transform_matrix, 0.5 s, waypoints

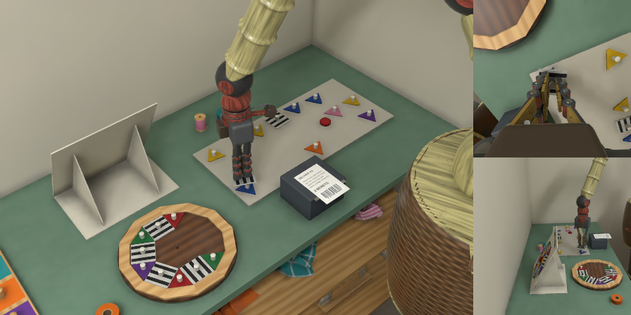R 584 55 82, 0 -1 -100, 79 -61 1, 11. Camera -24 866 1066, 44 -58 -68, -82 -57 -5
matrix: 0.609 0.794 0.003 0.584 0.793 -0.608 -0.013 0.055 -0.008 0.011 -1.000 0.082; gripper: 0.011

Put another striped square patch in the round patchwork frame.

matrix: 0.639 0.769 0.003 0.559 0.769 -0.639 -0.003 0.211 -0.001 0.004 -1.000 0.070; gripper: 0.007
